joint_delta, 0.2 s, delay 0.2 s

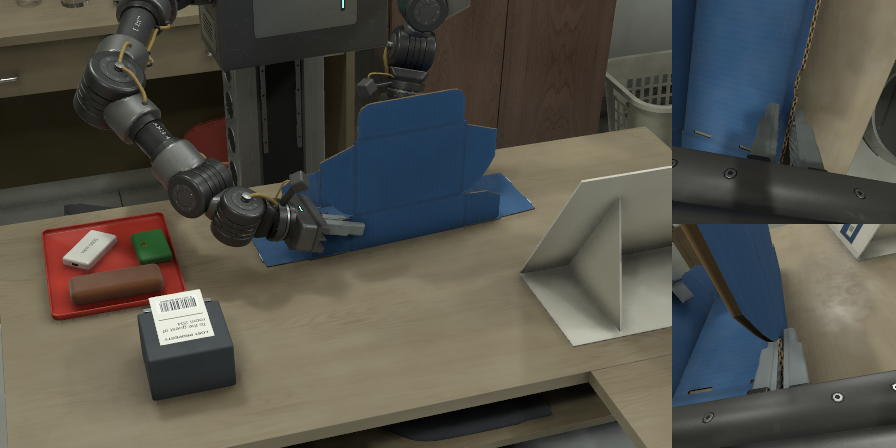R joints 84 31 -114 68 5 49 -106, 649 -92 48, 0 95 -31, 100 0 2, 2. L joints 109 16 -112 120 -54 -12 -80, 491 39 54, 29 -28 -91, -95 -1 -30, 12. Torso joints 609. Base. Camera 2052 -632 1045, -79 28 -55, 34 94 0

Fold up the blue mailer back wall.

R500503497507504490492498 L521506508517490514509510 B500500500
